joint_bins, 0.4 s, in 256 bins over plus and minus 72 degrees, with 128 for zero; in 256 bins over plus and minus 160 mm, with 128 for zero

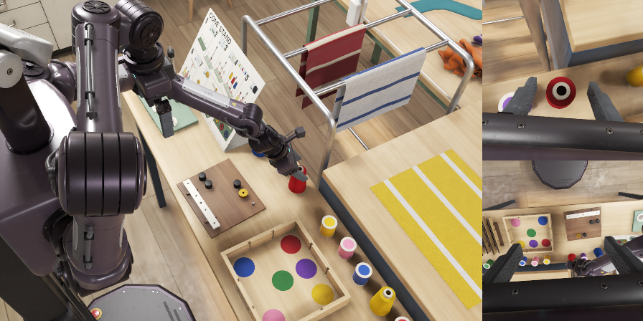R joints 170 16 -107 111 -58 73 -165, 282 5 621, 0 0 -100, 0 100 0, 110. L joints 67 11 -100 50 -29 -19 -79, 693 34 112, 56 -18 -81, -32 -95 0, 68. Torso joints 889. Base. Camera 126 -639 1327, 28 52 -81, 88 -48 0

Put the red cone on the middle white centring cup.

128 128 128 128 128 128 128 255 122 121 126 114 135 133 124 158 128 128 128 128
